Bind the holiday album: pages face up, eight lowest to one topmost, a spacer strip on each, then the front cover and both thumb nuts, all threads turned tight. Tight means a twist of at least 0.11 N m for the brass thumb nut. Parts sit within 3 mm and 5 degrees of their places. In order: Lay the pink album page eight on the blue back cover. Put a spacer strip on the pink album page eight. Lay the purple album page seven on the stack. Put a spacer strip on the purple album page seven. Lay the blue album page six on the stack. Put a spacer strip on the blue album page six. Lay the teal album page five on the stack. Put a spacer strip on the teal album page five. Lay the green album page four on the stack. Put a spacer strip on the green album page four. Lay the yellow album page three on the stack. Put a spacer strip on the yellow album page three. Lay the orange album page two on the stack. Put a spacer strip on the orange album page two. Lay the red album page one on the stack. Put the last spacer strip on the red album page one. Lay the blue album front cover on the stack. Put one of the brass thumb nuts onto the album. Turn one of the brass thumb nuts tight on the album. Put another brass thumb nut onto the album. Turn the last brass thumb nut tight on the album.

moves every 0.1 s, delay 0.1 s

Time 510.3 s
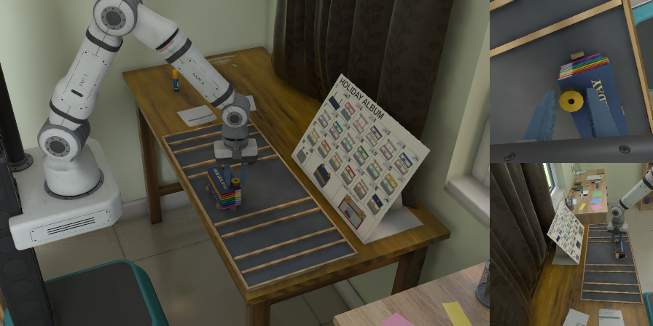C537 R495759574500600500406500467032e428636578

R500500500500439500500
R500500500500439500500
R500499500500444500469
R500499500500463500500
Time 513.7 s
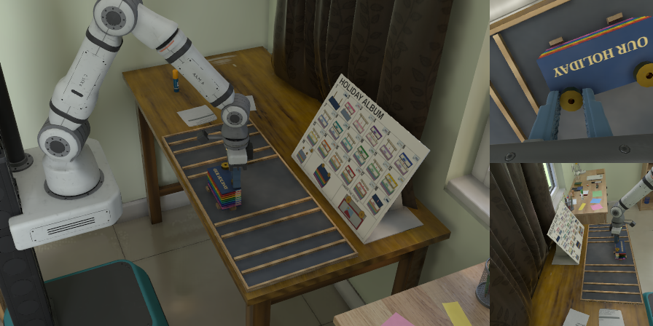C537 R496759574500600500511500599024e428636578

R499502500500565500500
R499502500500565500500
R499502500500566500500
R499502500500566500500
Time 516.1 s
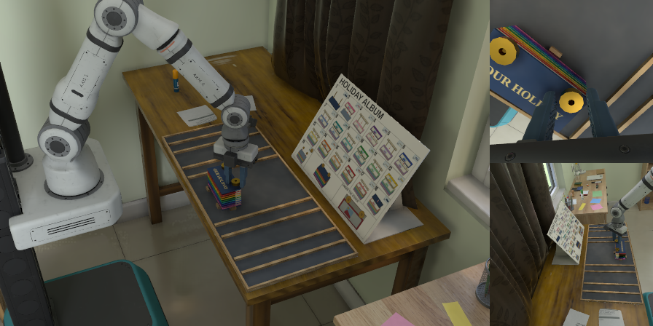C537 R495759574500600500598500481032e428636578

R500500500500435500500
R500500500500435500500
R499499500500436501500
R500500500500436501500
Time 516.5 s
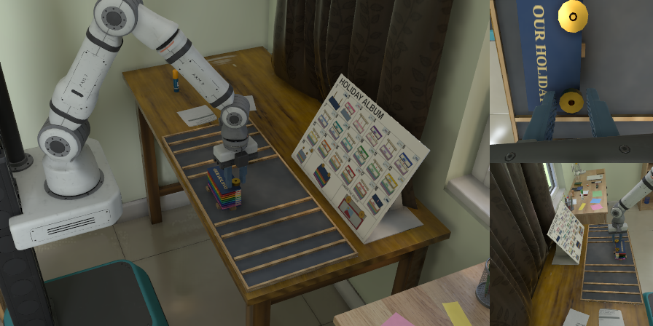C537 R495759574500600500576500564032e428636578

R500500500500436501500
R500500500501436500500
R500499500501436500500
R500500500500436500500
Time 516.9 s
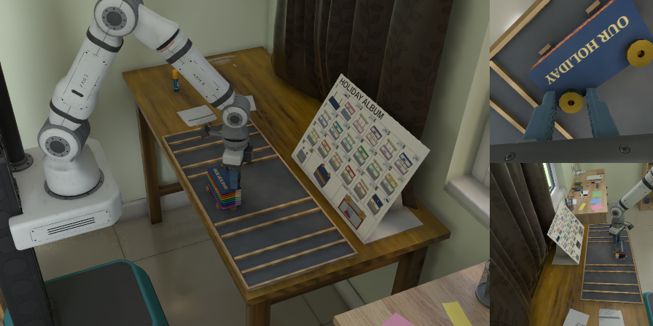C537 R495759574500600500499500600032e428636578

R500500500500436500500
R500500500500436500500
R500500499500435500500
R500500500500435500500
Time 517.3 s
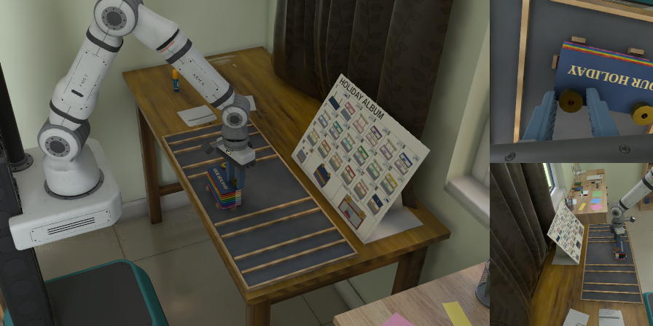C537 R495759574500600500421500562032e428636578

R500500500500436500500
R500500500500436500500
R500500500500436500500
R500500500500436500500
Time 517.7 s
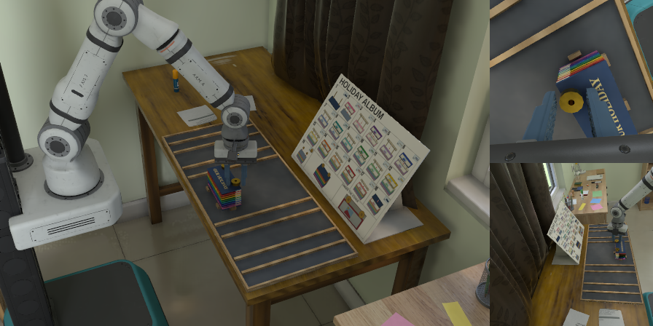C537 R495760574500600500402500478032e428636578

R500499500500436500500
R500499500500436500500
R499500500500440500469
R500500500500460500500
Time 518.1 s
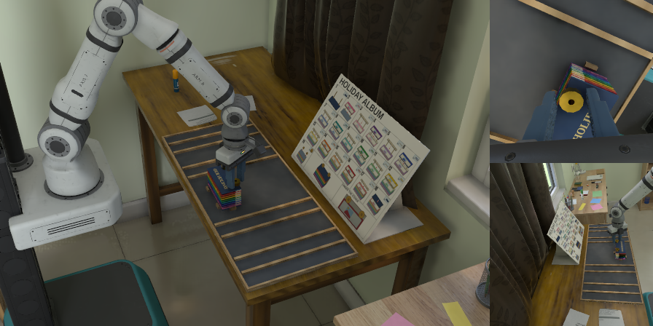C537 R495759574500600500454500411032e428636578

R500500500500483500500
hold
hold
hold
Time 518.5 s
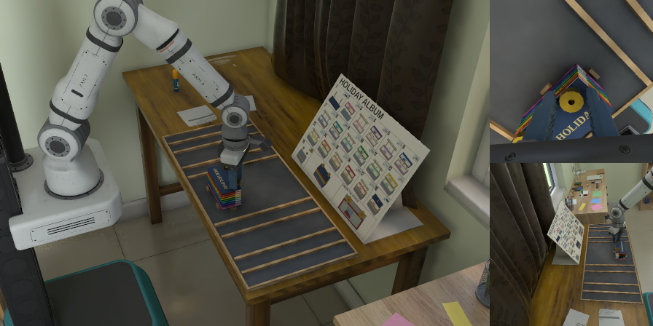C537 R495759574500600500467500405024e428636578

hold
hold
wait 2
R500500500500524500500
R500501500500549500500
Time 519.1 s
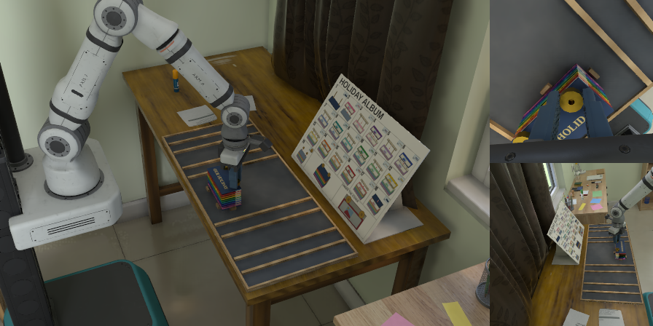C537 R495759574500600500458500409024e428636578

R500501500500563500500
R500501500500563500500
R500501500500563500500
R500501500500564500500
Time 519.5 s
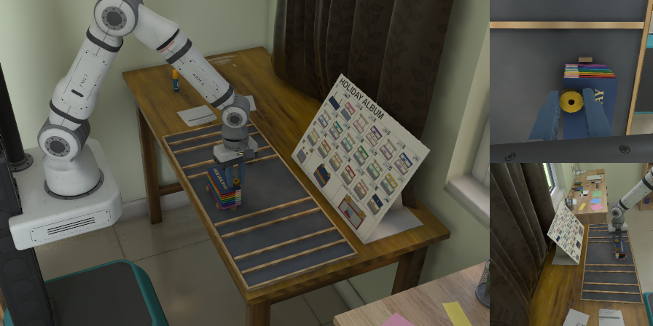C537 R495759574500600500404500473024e428636578

R500501500500564500500
R500501500500564500500
R499501500500564500500
R499501500500564500500
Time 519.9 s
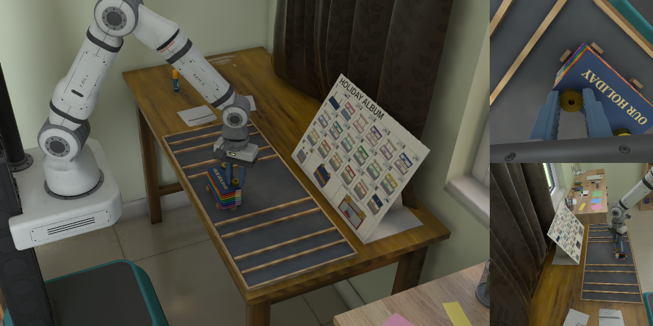C537 R495760574500600500418500557024e428636578

R499501500500564500500
R499501500500564500500
R499501500500564500500
R499501500500563500500
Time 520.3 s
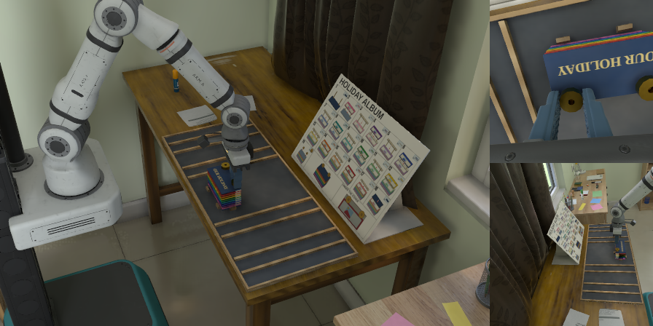C537 R495760574500600500492500600024e428636578

R499501500499563500500
R499501500499564500500
R499501500500564500500
R499501500500564500500
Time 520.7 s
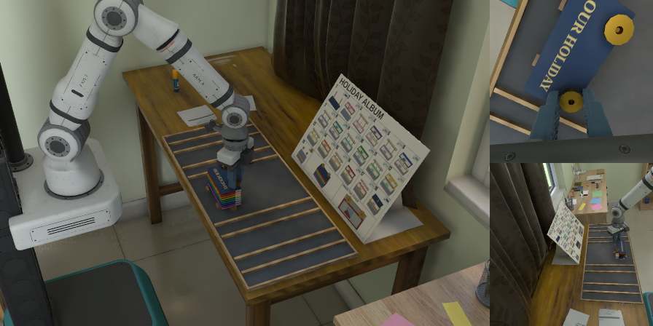C537 R495760574501600500572500570024e428636578

R499501500500564501500
R500501500500564500500
R500501500500564500500
R500501500500564500500
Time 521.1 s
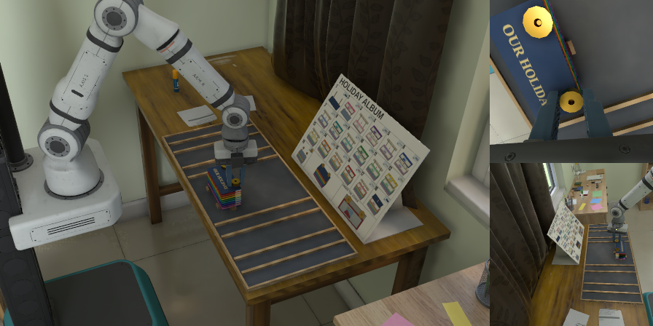C537 R495760574500600500599500489024e428636578

R500501500500564500500
R500501500500562500500
R500501500500556500500
R500501500500549500500
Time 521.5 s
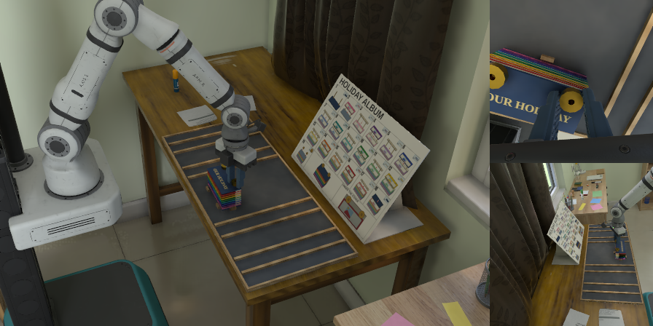C537 R495760574500600500558500418024e429636578

R500501500500539500500
R500501500500529500510
R500501500500517500508
hold
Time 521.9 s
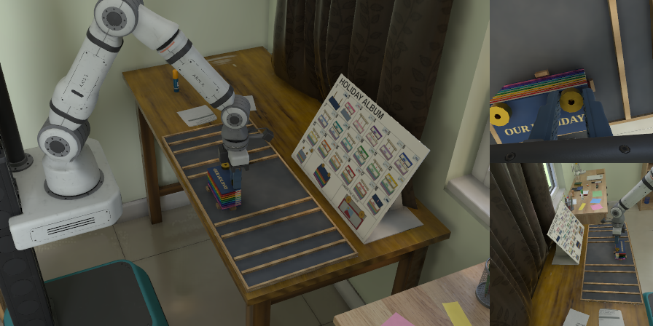C537 R495760574500600500519500402030e429636578

hold
R500500500500495500500
R500499500500475500500
R500499500500452500500
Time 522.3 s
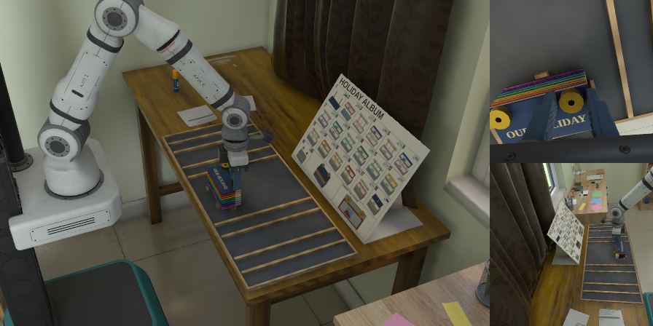C537 R495760574500600500530500404032e429636578

R500499500500439500500
R500499500500436500500
R500500500500436500500
R500500500500435500500
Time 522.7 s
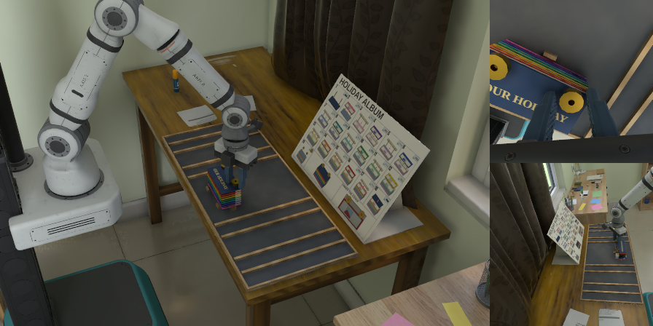C537 R495760574500600500592500460032e428636578

R500500500500435500500
R500500500501436500500
R500500500501436501500
R500500500500436501500
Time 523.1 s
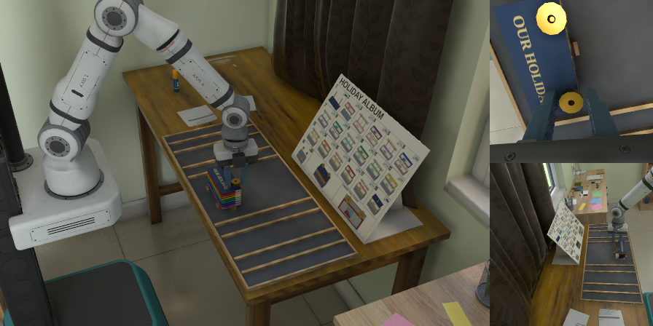C537 R495760574500600500589500546032e429636578

R500500500500435500500
R499499500500439500469
R500499500500460500500
R500500500
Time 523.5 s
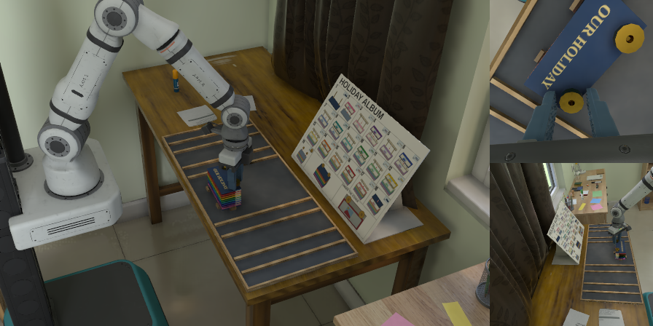C537 R495760574500600500534500594032e429636578

hold
R499500500500500500500
hold
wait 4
R500501500500521500500
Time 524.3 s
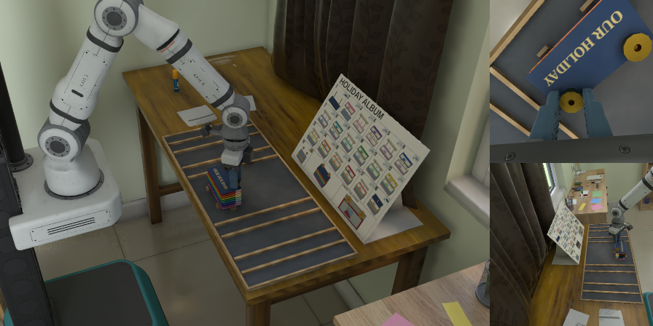C537 R495760574500600500529500596024e428636578

R500501500500541500500
R500501500500553500500
R500501500500554500500
R500501500500555500500
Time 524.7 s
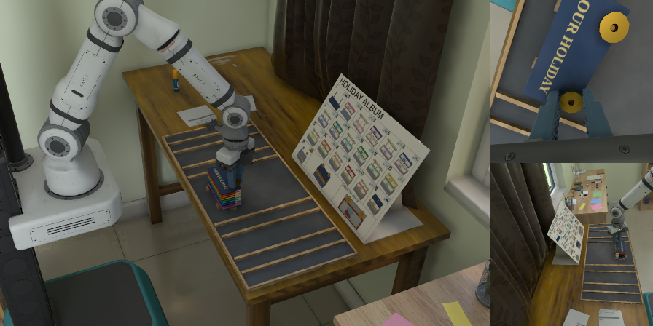C537 R495760574500600500574500568024e429636578

R500501500500555500500
R500501500500555500500
R500501500499555500500
R500501500499555500500
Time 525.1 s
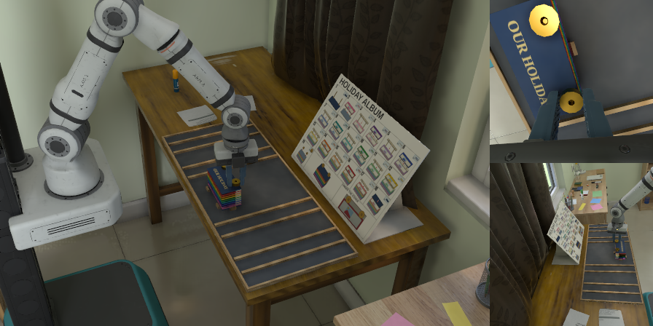C537 R495760574500600500600500499024e429636578

R499501500499554500500
R499501500500549500500
R499501500500543500500
R500501500500535500500
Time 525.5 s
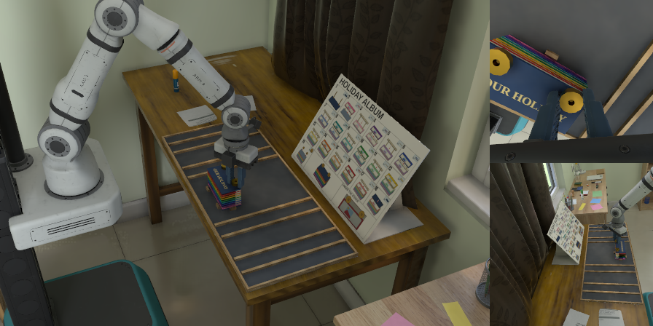C537 R495760574500600500576500435024e429636578

R500501500500527500500
R500501500500516500500
hold
hold
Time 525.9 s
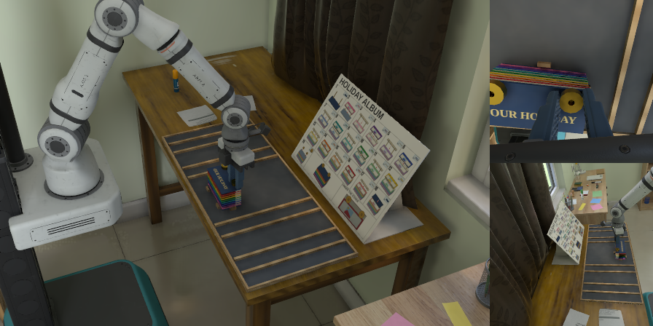C537 R495760574500600500553500415024e429636578

hold
R499501500500502500517
hold
hold
hold
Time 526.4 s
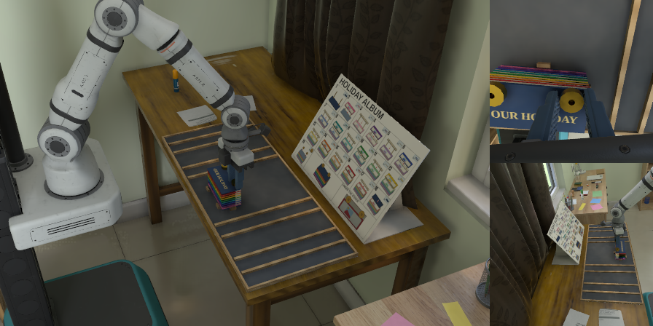C537 R495760574500600500552500415035e429636578

hold
hold
R500493500
R500482500
R498467500500500500539
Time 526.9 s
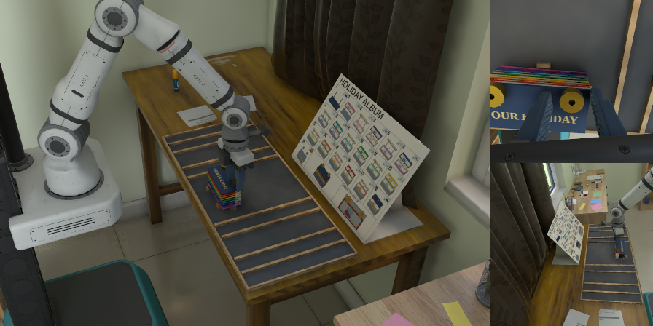C537 R495759574500600500552500414041e427635578

R494454500
R488447501
R481446501
R478454501
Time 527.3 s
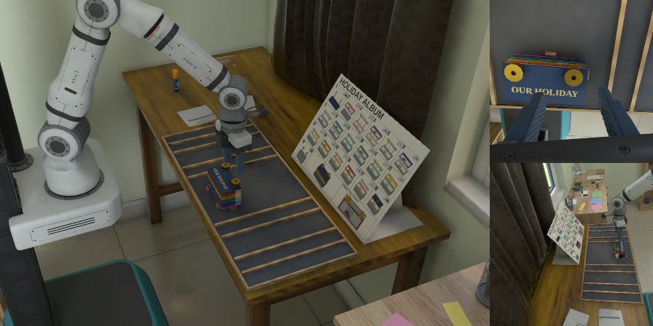C537 R492740574500600500552500414065e412629579

R481465501
R488479500
R495491500
hold
